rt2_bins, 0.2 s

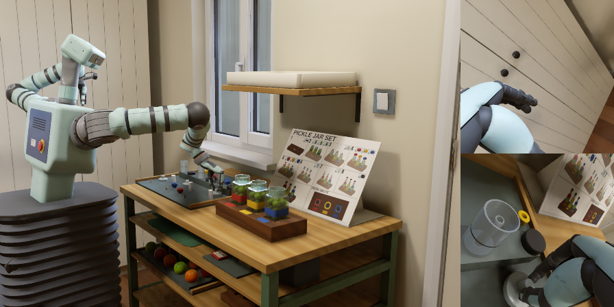R 543 -232 40, 0 0 -100, 55 -84 0, 2, tips 13 30 104, 13 51 105, 5 37 57. L 305 468 346, 0 -1 -100, -41 -91 1, 81, tips 13 10 103, 18 -89 104, 3 -90 105. Base. Camera -529 -1642 525, 62 76 -19, 78 -63 -1

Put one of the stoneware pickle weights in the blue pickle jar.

0 127 127 149 128 128 128 255 128 128 128 128 128 128 128 128 128 128 128 128 128 128 128 0 128 128 128 128 128 128 128 128 128 128 128 128
